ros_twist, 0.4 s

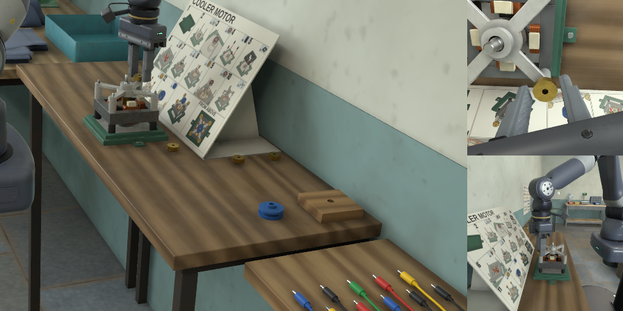R 487 293 938, 0 0 -100, -35 94 0, 35. Camera -128 -1303 1442, 45 81 -37, 89 -44 10

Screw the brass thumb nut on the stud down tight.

twist: {linear: {x: -0.002, y: 0.000, z: 0.000}, angular: {x: 0.00, y: 0.00, z: -0.01}}
gripper: {position: 0.000}
